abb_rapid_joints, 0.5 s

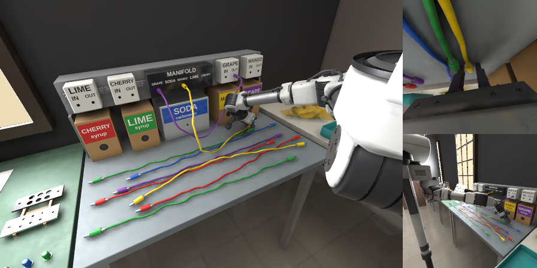R joints 56 86 -110 80 49 -80 110, 829 -303 16, 18 -62 -76, 96 28 0, 26. Torso joints 650. Base. Camera 184 253 499, 77 -34 -54, -43 -90 -5
MoveAbsJ [55.7,85.8,-109.9,80.1,48.8,-80.3,109.8], vmax, fine, tool0;
g_MoveTo 26.0;
Set_torso [650.0];
Set_base [0.0,0.0,0.0];

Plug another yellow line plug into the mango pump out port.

MoveAbsJ [55.4,85.4,-109.9,80.8,48.4,-81.1,110.6], vmax, fine, tool0;
g_MoveTo 0.0;
Set_base [0.2,0.0,0.0];
